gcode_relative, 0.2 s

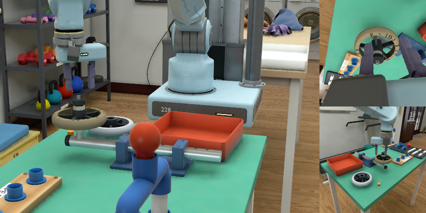R 650 -141 934, -1 0 -100, -68 74 0, 41. Camera 1704 361 1198, -93 -26 -26, -27 96 1

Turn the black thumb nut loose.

G91 G1 X20.0 Y8.5 Z12.9 A-0.3 B-0.3 C-22.9 S40.8
